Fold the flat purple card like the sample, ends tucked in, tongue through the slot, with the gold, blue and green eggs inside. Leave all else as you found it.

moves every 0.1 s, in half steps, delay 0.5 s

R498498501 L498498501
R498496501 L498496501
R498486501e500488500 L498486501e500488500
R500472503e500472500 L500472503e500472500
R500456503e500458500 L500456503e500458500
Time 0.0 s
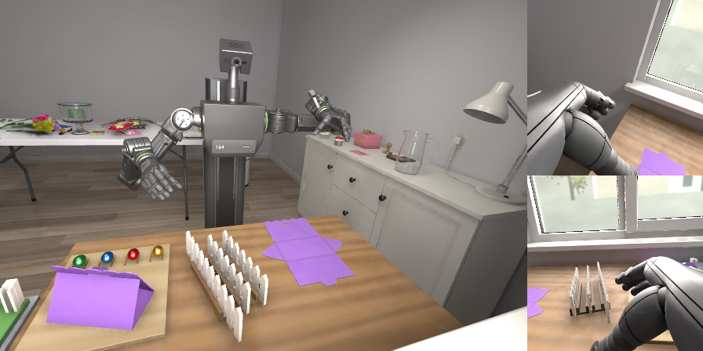C520 R445575408576563485505472404081t513490603i518589604m503590605r489590602l476588586e375600485 L558536450465556425413511548080t513510603i518411604m503411605r489410602l476412586e596541551

R500446503e500450497 L500444503e500452497
R498438501e499446493 L498438501e500448494
R498442501e500448494 L498442501e500448494
R498446501e500450497 L498446501e500450497
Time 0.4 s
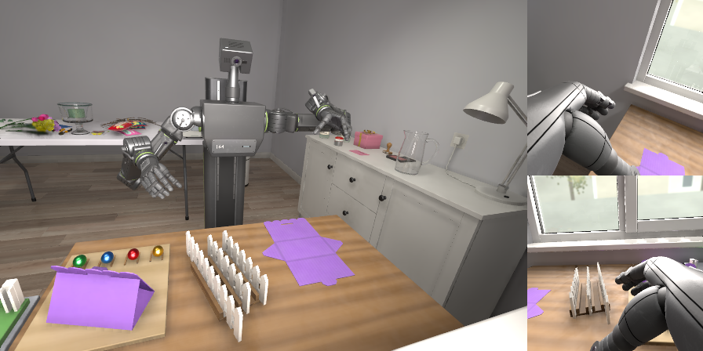C520 R444573408576563485505472404081t513490603i518589604m503590605r489590602l476588586e375600485 L558535450465556425413511548080t513510603i518411604m503411605r489410602l476412586e596540551

R498450501e500450500 L500450503e500452500
R500450503e500450500 L500450503e500450500
R500450503e500450500 L500450503e500450500
R500450503e502450499 L498450501e500450500
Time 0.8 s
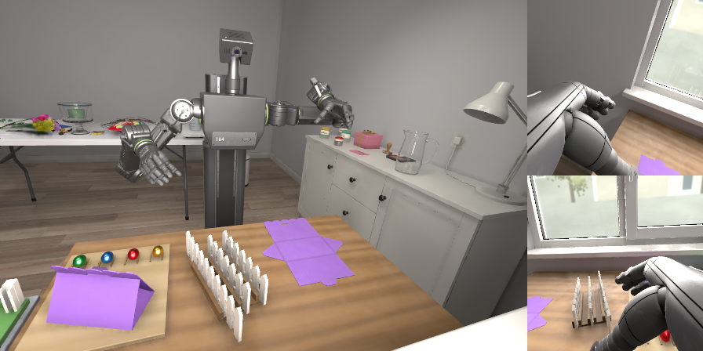C520 R444563408576563485505472404081t513490603i518589604m503590605r489590602l476588586e375591485 L558525450465556425413511548080t513510603i518411604m503411605r489410602l476412586e596532550

R498450501e500450500 L498450501e500452500
R500450500e502450499 L498450501e500452500
R498450501e500450500 L500450503e500450500
R498450501e502450499 L500448503e500450500
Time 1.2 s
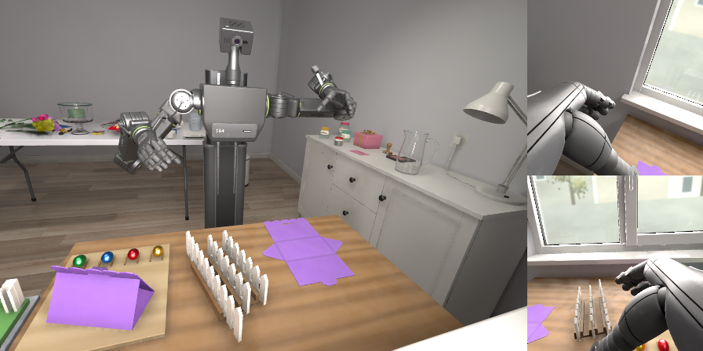C520 R444554408576563485505472404081t513490603i518589604m503590605r489590602l476588586e375582484 L558516450465556425413511548080t513510603i518411604m503411605r489410602l476412586e596523550

R498450501e500452500 L500450503e500450500
R500456503e503454503 L498456501e500452500
R500468503e502462509 L498468501e500460503
Le500476503
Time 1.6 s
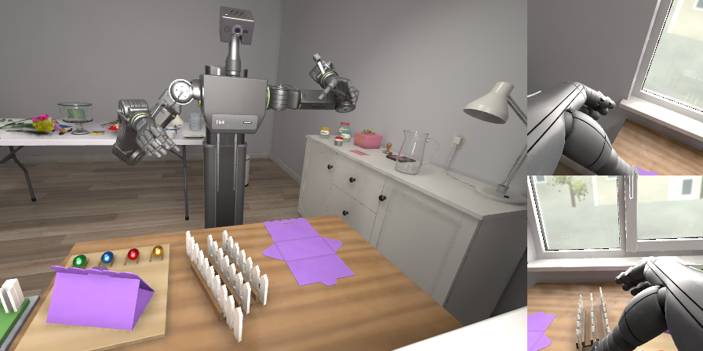C520 R445545408576563485505472404081t513490603i518589604m503590605r489590602l476588586e375573484 L558507450465556425413511548080t513510603i518411604m503411605r489410602l476412586e596514550

hold
hold
hold
Lm500501500
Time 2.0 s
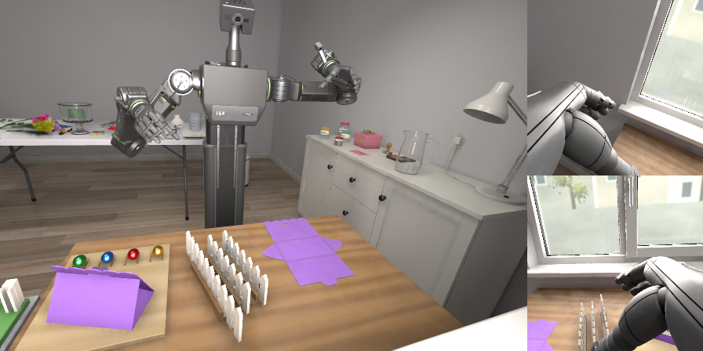C520 R445537408576563485505472404081t513490603i518589604m503590605r489590602l476588586e375564484 L558498450465556425413511548080t513510603i518411604m503411605r489410602l476412586e596505550

Li498500500m500513500r500507501l500501501
Li497500500m500540488r500532497l501517506
Li496500500m501547471r501553476l505544499
Li497500500m502537460r502548460l506553476
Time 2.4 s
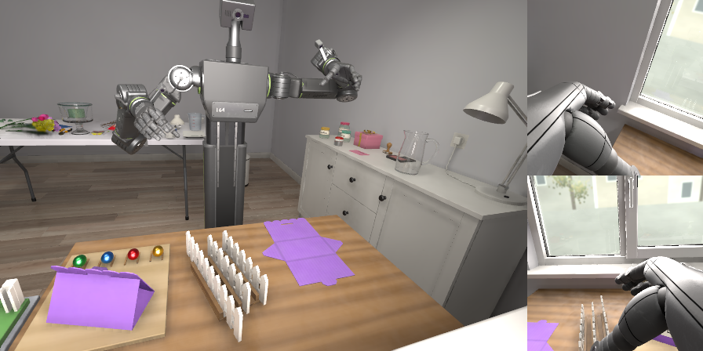C520 R445536408576563485505472404081t513490603i518589604m503590605r489590602l476588586e375562486 L558497450465556425413511548080t513510603i518411604m503411605r489410602l476412586e596502551

Li498500500m502517468r502525458l504537460
Lr501505474
Lr500500492l500499485
Lm500500498r500500497l501499495
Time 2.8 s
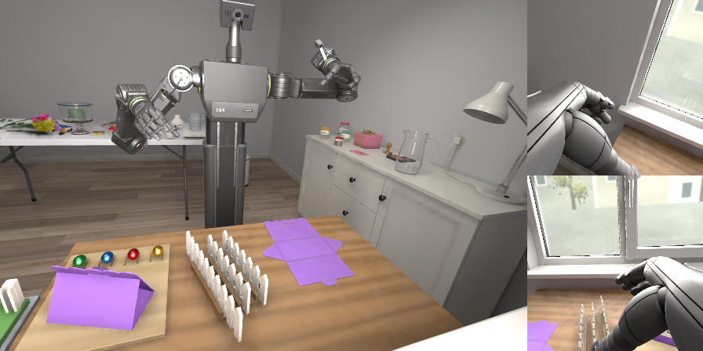C520 R445536408576563485505472404081t513490603i518589604m503590605r489590602l476588586e375562486 L558497450465556425413511548074t513510603i516411604m503437601r489430602l477421590e596502551

Rm500499500 Lr500500498
Ri498500500m500487500r500493501l500499501 Lr500500498l500500498
Ri497500500m500460488r500468497l501483506
Ri496500500m501453471r501447476l505456499
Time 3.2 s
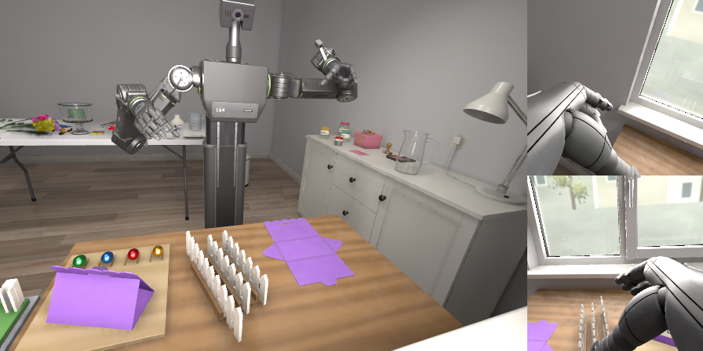C520 R445536408576563485505472404081t513490603i518589604m503590605r489590602l476588586e375562486 L558497450465556425413511548060t513511603i513411604m505464563r492466557l482467553e596502551

Ri497500500m502463460r502453458l506447476
Ri498500500m502483468r502475461l504463460
Rr500495476
Rr500500490l500501485
Rr500500495l501501495
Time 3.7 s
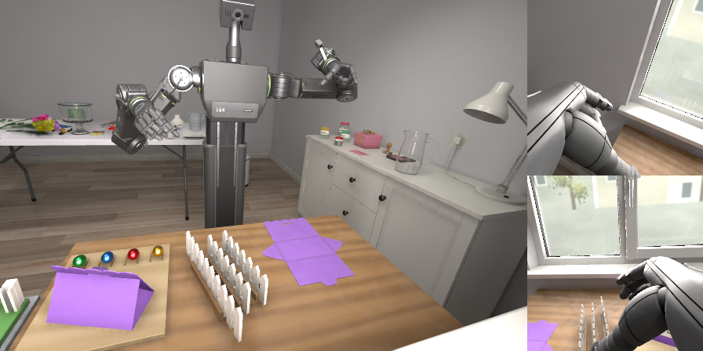C520 R445536408576563485505472404074t513490603i516589604m503563601r489570602l477579590e375562486 L558497450465556425413511548061t513511603i513411604m505463562r491467556l482467550e596502551

Rr501500498 B503502499
Rr501500499l500500499 B512508496
Rr500500499l500500499 B524516492
B536523488
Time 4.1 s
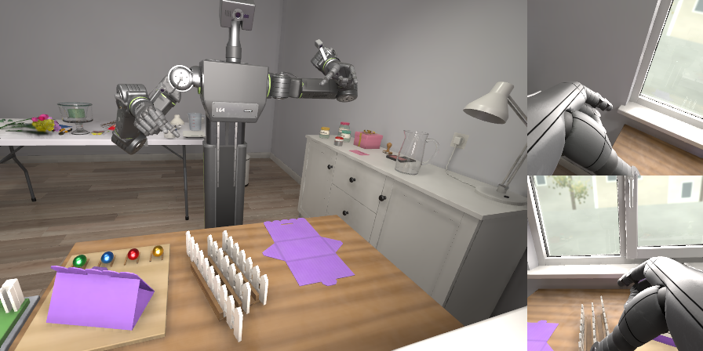C520 R445536408576563485505472404060t513490603i513589604m505536563r491534559l482532553e375562486 L558497450465556425413511548061t513511603i513411604m505463562r491467556l482467550e596502551

B544528486
B548531484
B548531484
B543528486
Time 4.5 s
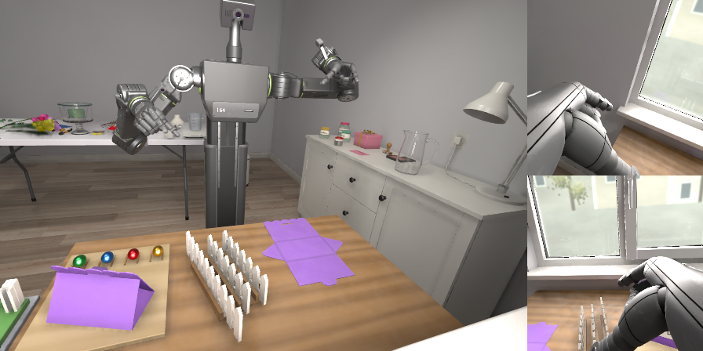C520 R445535406577562484504471404060t513489603i513589604m505536563r492534556l482533551e377562484 L559496448465556425414512549061t513511603i513411604m505463562r491467556l482467550e598502549

B535522488
B525515491
B512508496
hold
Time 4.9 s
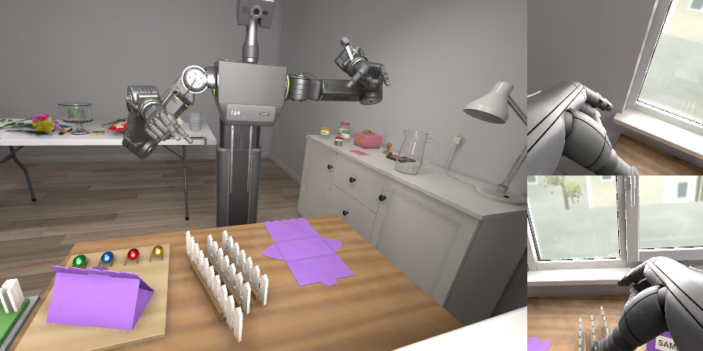C520 R459536391575563481500472404060t513489603i513589604m505536563r492534555l482533550e391562474 L574498427461556427416511553061t513511603i513411604m505463562r491467556l482467550e615502530

hold
hold
hold
hold
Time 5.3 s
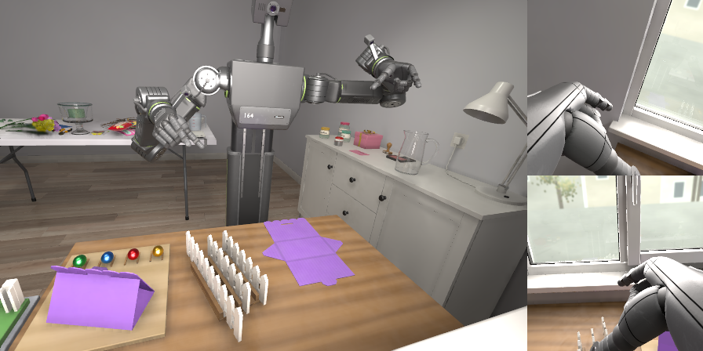C520 R467536381575563479497472404060t513489603i513589604m505536563r492534555l482533550e403562466 L584498413459556428418511555061t513511603i513411604m505463562r491467556l482467550e629502512

hold
hold
hold
hold
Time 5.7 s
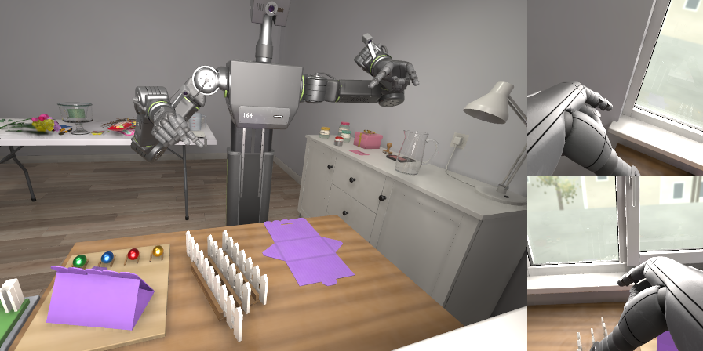C520 R466535382575563479497471404060t513489603i513589604m505536563r492534555l482533550e404562465 L582497415459556428418511555061t513511603i513411604m505463562r491467556l482467550e629502512

hold
R523514496501494507500t500501500i500499500 L490522503501514492500
R545528491499490514500t500506501i500494501 L481544508503526485500
R561536488498486520500t500510499i500489496 L475558511505536478500
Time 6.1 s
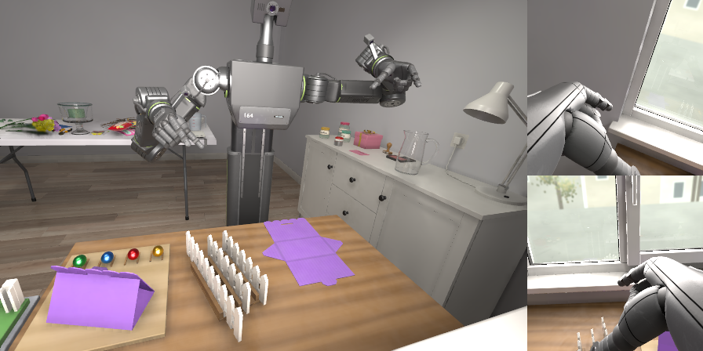C520 R466536382575563479497472404060t513489603i513589604m505536563r492534555l482533550e404562465 L583497414459556428417511555061t513511603i513411604m505463562r491467556l482467550e629502512

R565538487498486520500t500512495i500485490 L475560511505538478500
R565540487500484521500t500513488i500487487 L474562509506538476500
R565540487500484521500t500512492i499494497m500500499 L472562511506538476500
R563540488500486521500t501515497i501489499m500500498r500500498l500500498 L471562509505538478500
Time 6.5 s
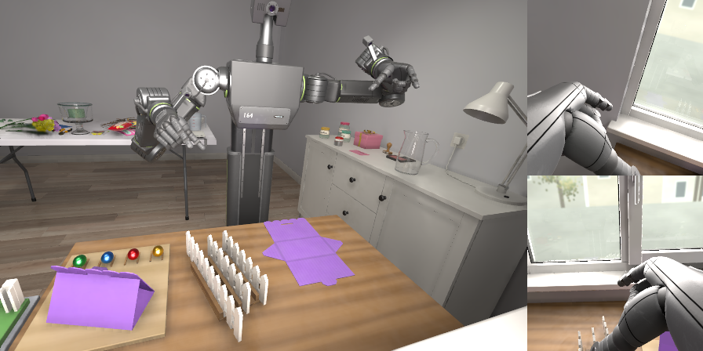C520 R468537381574565480499472404059t513490603i513588604m505536563r492534555l482533550e404561464 L582499414457557430420513559061t513511603i513411604m505463562r491467556l482467550e629502512

R563540488498486520500t500500497i500500497m500501500r500501500l500499500 L471560509505540478500
R563540488498486520500t500501498i501499499l500499500 L471560509505540478500
R565538487498484520500t500509497i501492498m500500498r500500499l500500499 L472562511505538478500
R565538487498484520500t499498497i499502498m500499500r500500501l500501500 L471562509505538478500
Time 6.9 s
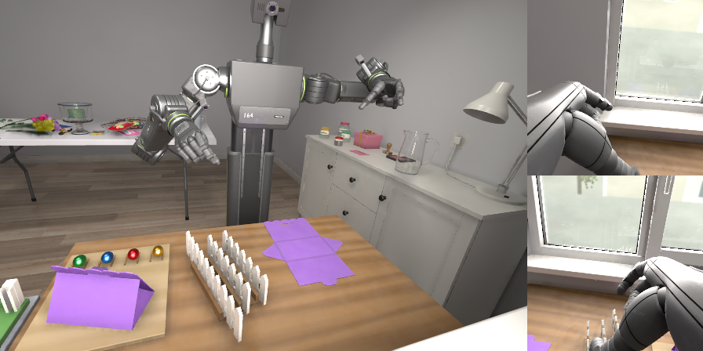C520 R480545379566574487512472405035t513506597i513570594m505536563r492534555l482533550e408561457 L577511416451566443439521576061t513511603i513411604m505463562r491467556l482467550e629503518

R565538487500486521500t500503499i500497498m500500499r500499500 L471562509506538476500
R565540487500486521500t500496498i499503498m500500501r500500501 L471560509506538476500
R565540487498486520500t500495499i500504499 L471560509505538478500
R563540488498484520500t500495499m500500501 L468562509505538478500
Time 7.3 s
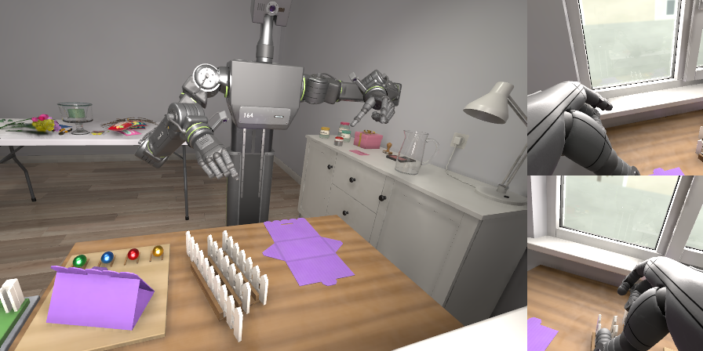C520 R492553376557582492524474407028t513511593i513568594m505537562r492534555l482532550e414561450 L572523418449575457463526589061t513511603i513411604m505463562r491467556l482467550e629504519

R563540488500486518500 L468562509505538478500
R563538488498486520500 L468562509506538476500
R561536488500486518500 L471558509505536478500
R542524493499490514500 L480540507503526485500
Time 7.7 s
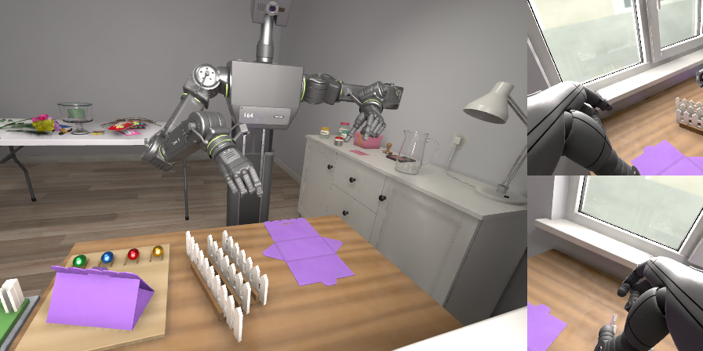C520 R503561373546589497536478409024t513514591i513565592m505537562r492534555l482533550e423561442 L567534420452583472489526596061t513511603i513411604m505463562r491467556l482467550e629506517

hold
hold
hold
hold
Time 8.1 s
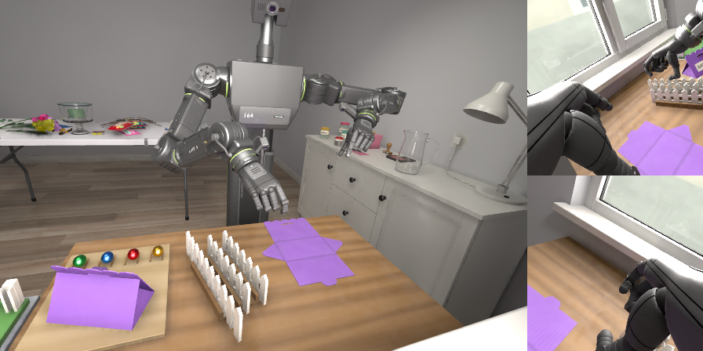C520 R515568371535594500547483413031t513509591i513569591m505537562r492534555l482533550e433560436 L562546421459590485515523596061t513511603i513411604m505463562r491467556l482467550e629510511

hold
hold
L497498503
hold
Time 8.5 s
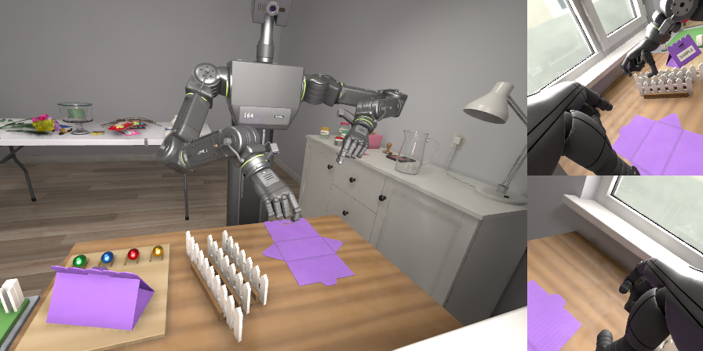C520 R519571370531595501551485415031t513509591i513569591m505537562r492534555l482533550e438559434 L560550422462592489524521595061t513511603i513411604m505463562r491467556l482467550e629511508

hold
hold
R516508497500496503500 L517512483502508493500
R533518493501494507500 L537526463502516487500e497502469
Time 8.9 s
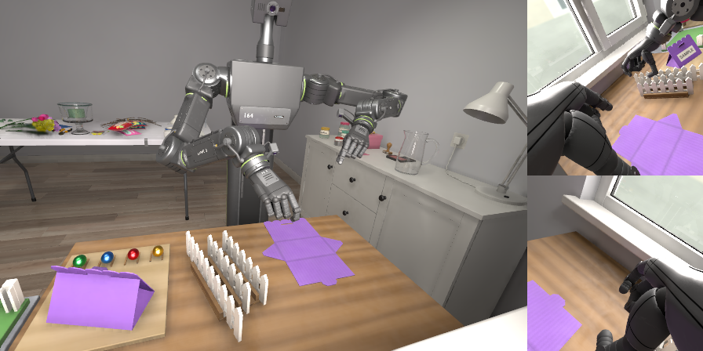C520 R519571370531595501550485415031t513509591i513569591m505537562r492534555l482533550e438559434 L560550422462592489524521595061t513511603i513411604m505463562r491467556l482467550e629511508

R551528488500490513500 L547542447504524480500
R558534488499488517500 L544556441505526478500
R561536488498486520500 L527566443505530475500
R560540491498486520500e562468474 L507576449505530475500
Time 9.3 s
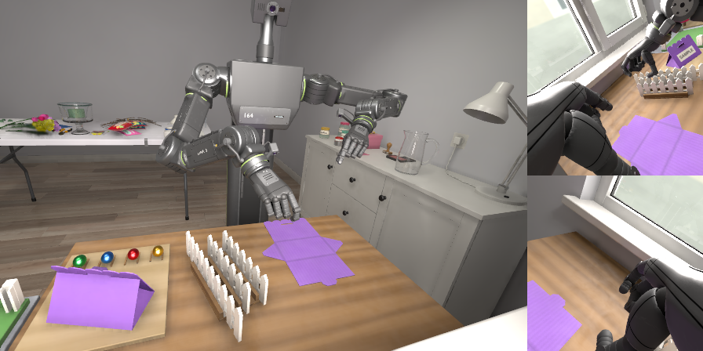C520 R519571370531595501550485415031t513509591i513569591m505537562r492534555l482533550e438559434 L560550422463592489525521595061t513511603i513411604m505463562r491467556l482467550e629511508

R558544490498486520500e558462472 L482580460504530473500
R552546490498486520500 L463582471504530473500
R548550491498486520500 L446580483504530473500
R543554492498486520500 L438578492505530475500
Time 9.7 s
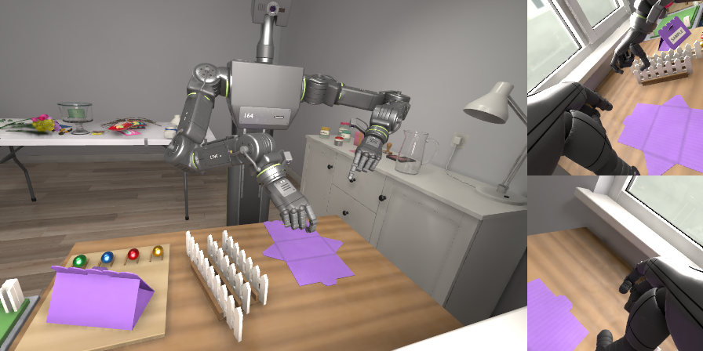C520 R528576368523597503557489418031t513509591i513569591m505537562r492534555l482533550e446557431 L569559413472596497540514590061t513511603i513411604m505463562r491467556l482467550e628513501

R535556494500486518500 L436576499503530476500
R524556498499488517500 L437576504503530476500
R514550498499490511500 L448570507502524480500
R507542502498494507500 L461562507503516485500
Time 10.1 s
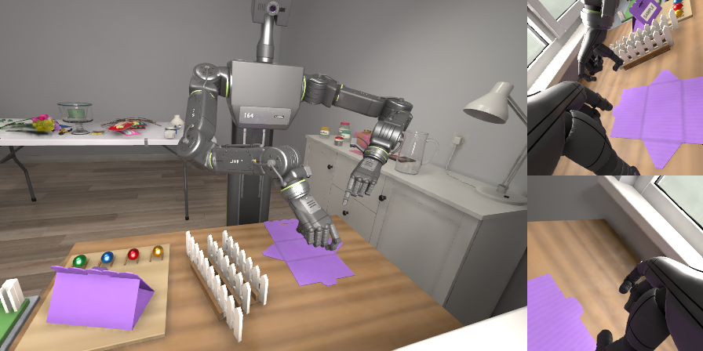C520 R539586366508600505566498425031t513509591i513569591m505537562r492534555l482533550e460550426 L565575405490599505561502580061t513511603i513411604m505463562r491467556l482467550e622520484

R501524502 L478540505501508492500e481512477
hold
R497500503
L498498501
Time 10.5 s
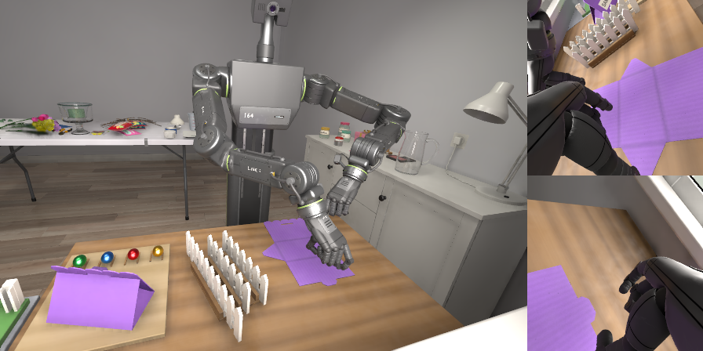C520 R544596365498600505571505430031t513509591i513569591m505537562r492534555l482533550e469547426 L556588405504600508573492568061t513511603i513411604m505463562r491467556l482467550e617525475

hold
hold
hold
hold
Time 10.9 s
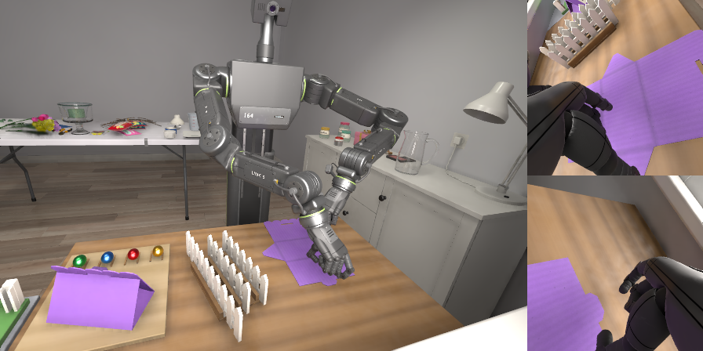C520 R545600365495600504572506431031t513509591i513569591m505537562r492534555l482533550e473546426 L552595406509599508575488564061t513511603i513411604m505463562r491467556l482467550e613528470

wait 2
R500514503e506494498 L500520500500502500500
R500530503e513490497 L503538500
R500540503500502500500e517488499 L503548500
R498538501e518488500 L500542500
R497530503e517490501 L498532501
R496520501e514492501 L497522503
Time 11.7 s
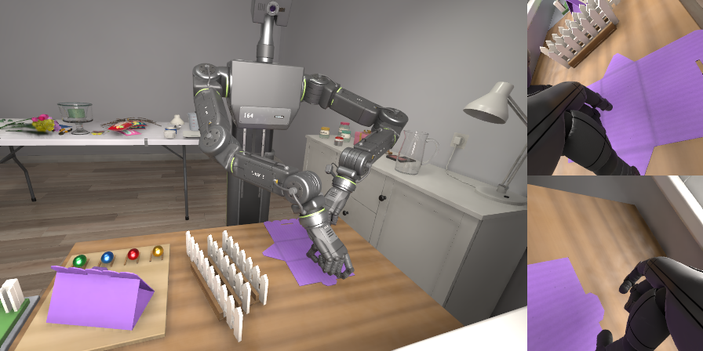C520 R545600365495600504572506431031t513509591i513569591m505537562r492534555l482533550e473546426 L552595406509599508575488565061t513511603i513411604m505463562r491467556l482467550e613528470

hold
R497504503 L498504501
Ri499501501
hold
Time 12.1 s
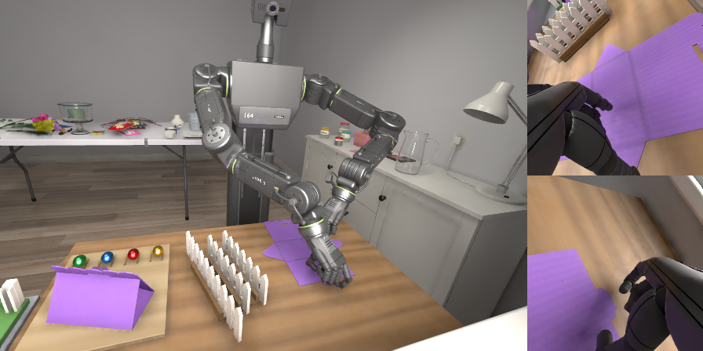C520 R545607365495600504572506431031t513509591i513569591m505537562r492534555l482533550e475545426 L553603405509599508576488564061t513511603i513411604m505463562r491467556l482467550e611531470

hold
R495502507 L499506498
R493500511i499502502 L500506497
R493500514e482502494
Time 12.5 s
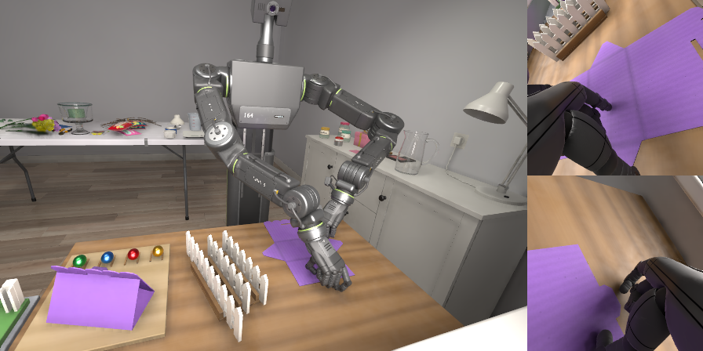C520 R545609365496600504572506431031t513509591i513569590m505537562r492534555l482533550e476544426 L553605405509599507576489564061t513511603i512411604m505463562r491467556l482467550e611532470

R493502514e481500493
R493502514e484500493 L500508500
R493500514
R493498511i500498500
R495492507i500498500
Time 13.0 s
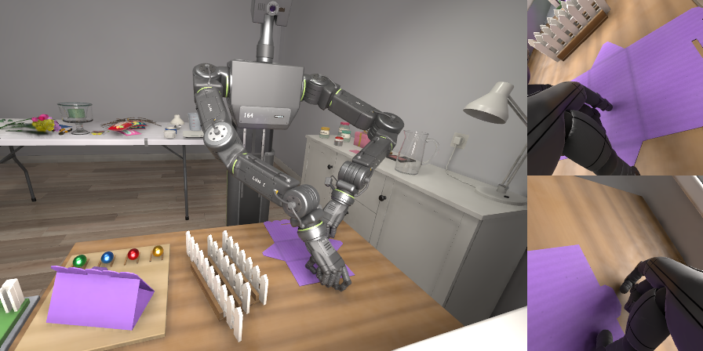C520 R545609365496600504572505430032t513509591i513571591m505537562r492534555l482533550e474545426 L553605405508599507576489564060t513511603i513411604m505463562r491467556l482467550e611532470

R495486504i500497500
R497478505 Li498499499
R495472507i501495499
R495466510i501494499 L498506501
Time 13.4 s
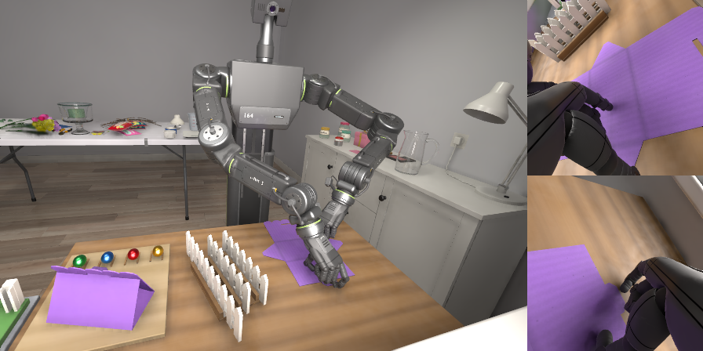C520 R545608367496600503572505430032t513509591i512572592m505537562r492534555l482533550e471545425 L553605405508599507576490564060t513511603i514412604m505463562r491467556l482467550e611532470

R495458515 Li498498499
R494454521500502500500i501493498
R491452526i501492498 Li498497499
R489452533500502500500i502491498
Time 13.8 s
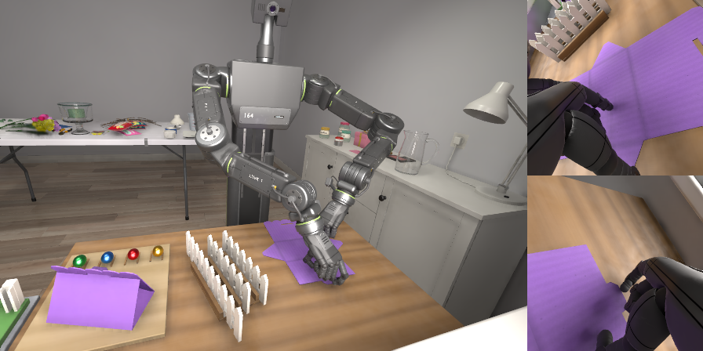C520 R544606368495600504572506430033t513509591i512573592m505537562r492534555l482533550e469545424 L553605405508600506576490564060t513511603i514412604m505463562r491467556l482467550e611532470

R487456537502502499500i502490498 Li498497499
R485460541502502499500
R484470546503504500500i501490499
R483480548
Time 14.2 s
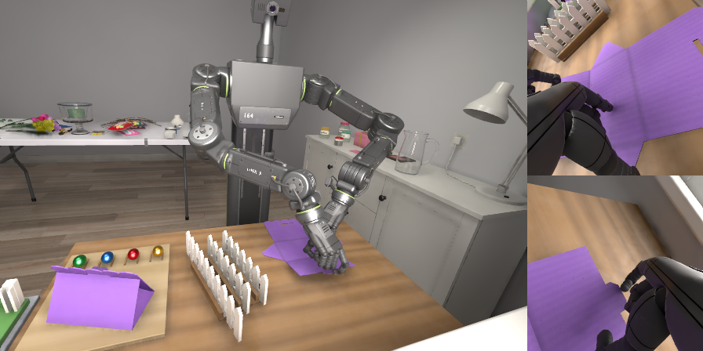C520 R543598370496600503571506430033t513509591i512574592m505537562r492534555l482533550e463544422 L553605405508599507576490564060t513511603i513412604m505463562r491467556l482467550e611532470

R482488550501502502500i501493501
R480492551501502502500
R481484545i500496503e474502501
R480476541e476496497 Li499498499
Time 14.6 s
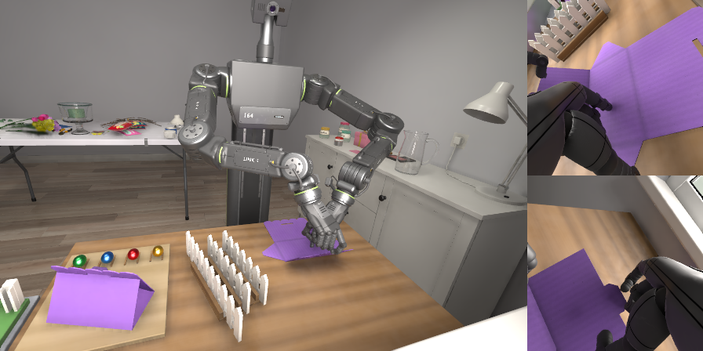C520 R542591375497600503570504429032t513509591i513571590m505537562r492534555l482533550e458544421 L553605405508599507576490564061t513511603i513411604m505463562r491467556l482467550e611532470

R466484550500500500500i499502503e459500501
R452500570497500497500i499505501e436500505
R444524592496500495500i499506500e425512517
R449538607496500495500e432526529
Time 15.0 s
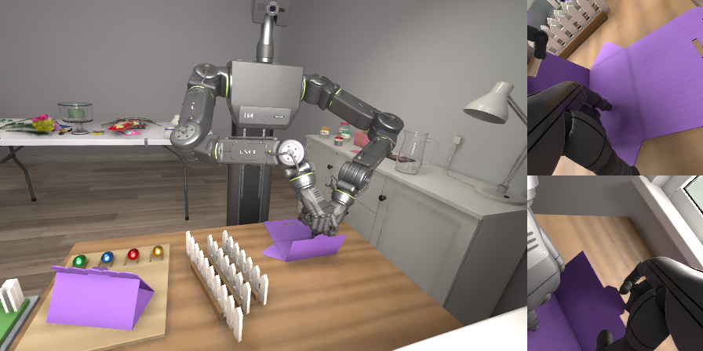C520 R539585385497600503568504427029t513509591i514565589m505537562r492534555l482533550e452546422 L553605405508599507576490564061t513511603i512411604m505463562r491467556l482467550e611533470

R464550615496500495500e451542542
R479556618495502494500e469552547
R495564615495502494500
R507568607495502494500
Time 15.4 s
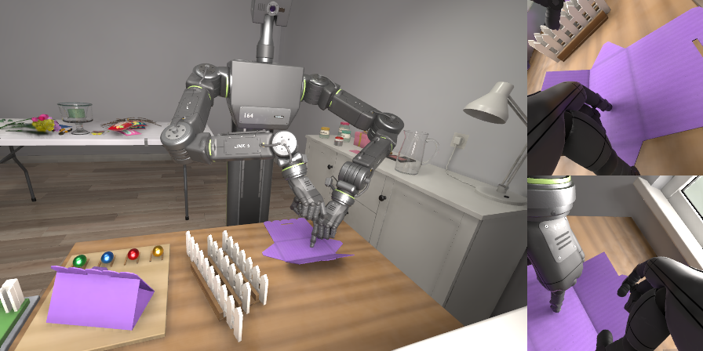C520 R534583393497600502568503427029t513509591i513565592m505537562r492534555l482533550e445546422 L553605405508599507576490564061t513511603i513411604m505463562r491467556l482467550e611532470

R515570585496500495500 Li500497499
R515568561496500495500
R510546533e507530536
hold
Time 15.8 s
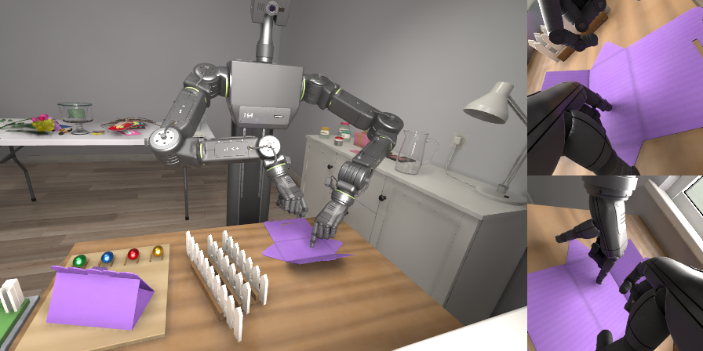C520 R527593415501600498567497426031t513509591i513569592m505537562r492534555l482533550e435555431 L553605405508599507576490564061t513511603i512411604m505463562r491467556l482467550e611533470

R500506503 Li500499499
hold
hold
Li499500500
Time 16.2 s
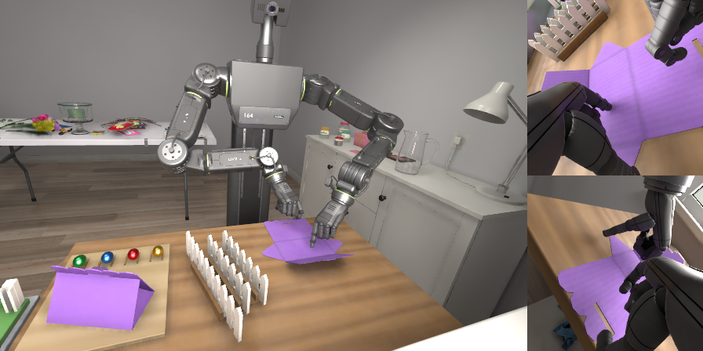C520 R530605429504600495567493426031t513509591i513569592m505537562r492534555l482533550e436563440 L553605405508599507576490564061t513511603i513410603m505463562r491467556l482467550e611532470

Li500500501
R499500498 Li500501501
hold
R499500498
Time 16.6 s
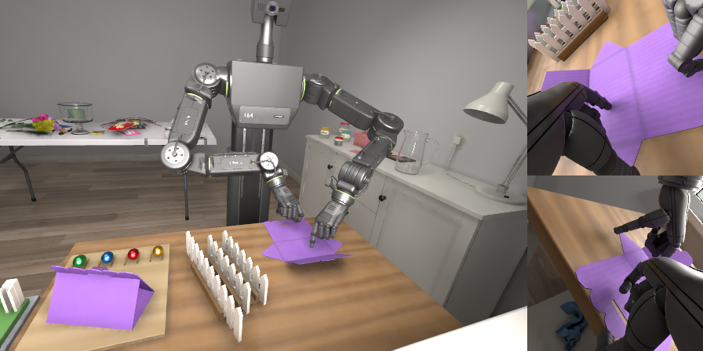C520 R530607430505600495567493426031t513509591i513569592m505537562r492534555l482533550e436564441 L553605405508599507576490564061t513511603i513410603m505463562r491467556l482467550e610532470

R499500498 Li500501500
hold
hold
Li500502501
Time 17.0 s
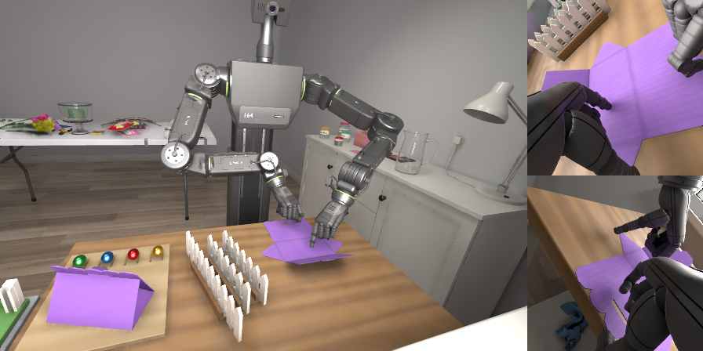C520 R530607430505600495567493426031t513509591i513569592m505537562r492534555l482533550e436564441 L553605405508599507576490564061t513511603i513410603m505463562r491467556l482467550e610532470

hold
hold
R499506498499500498500 L498506504i500502501
R499512498 L498506507
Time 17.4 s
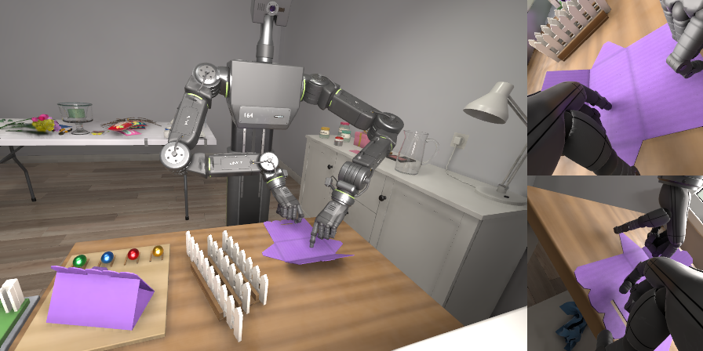C520 R530607430505600495567493426031t513509591i513569592m505537562r492534555l482533550e436564441 L553605405508599507576490564061t513511603i513410603m505463562r491467556l482467550e610532470

R499512496497502497500 Li500502501
R502506493 Li501503501
R502502490
R504500489500500500500
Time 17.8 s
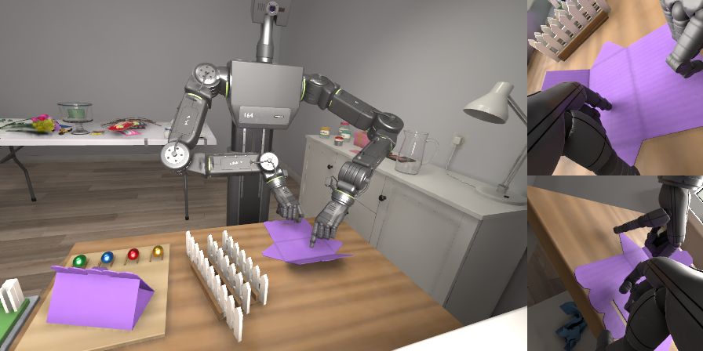C520 R530607430505600495567493426031t513509591i513569592m505537562r492534555l482533550e436564441 L553605405508599507576490564061t513511603i513410604m505463562r491467556l482467550e610532470

R502498487
R504496489 Li502504502
R501492492
R500488494 Li503505502
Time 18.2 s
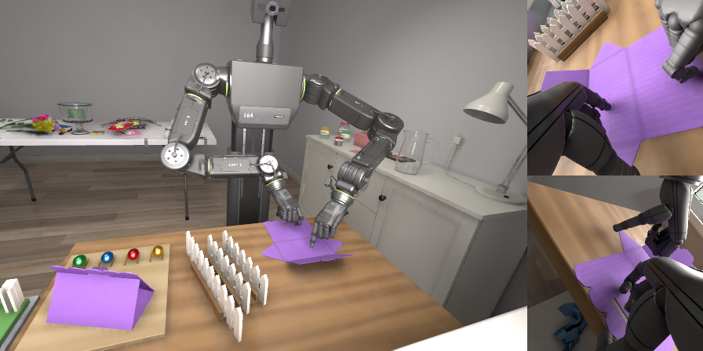C520 R530609428506600493566491426031t513509591i513569592m505537562r492534555l482533550e436564441 L553605405508599507576490564061t513511603i511410603m505463562r491467556l482467550e611532470

R500484494t498503499
R500478494t497503499 Li503505502
R502468493 Li503506502
R502460490t496504498 Li504506502
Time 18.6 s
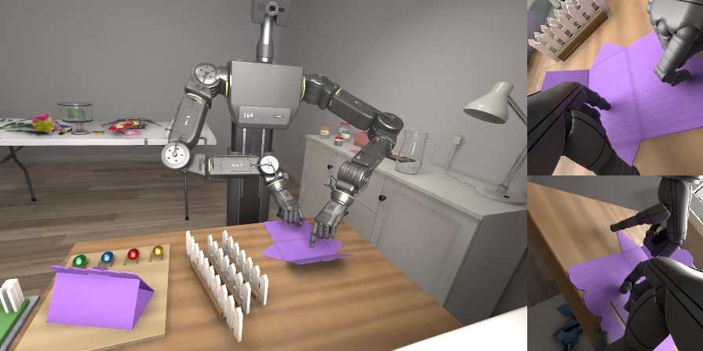C520 R531609427506600494566491426033t514507591i513569592m505537562r492534555l482533550e437564441 L553605405508599507576490564061t513511603i511409603m505463562r491467556l482467550e611532470

R504452483496504498500
R505446478493508495500t496505498e506486482 Li504507502
R505440472492510494500t497504498
R506440466491512492500 Li504508503
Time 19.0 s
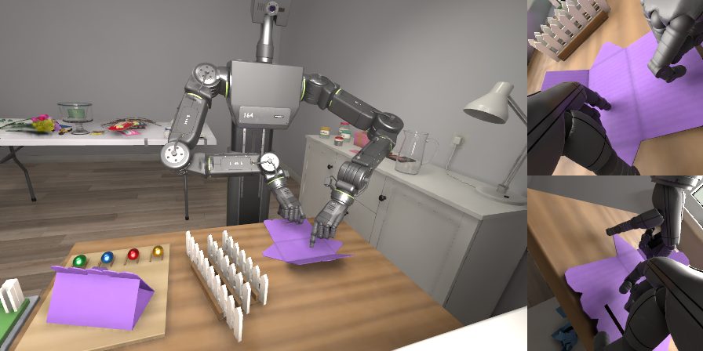C520 R531606426506600494566491426033t515507592i513569592m505537562r492534555l482533550e437564440 L553605405508599506576490564061t513511603i512410603m505463562r491467556l482467550e611532470

R509442458489512491500 Li504510503
R512446453488512492500 Li503512504
R513456447488512492500t499501499 Li503513504
R513466444489512493500t499500499 Li503514504
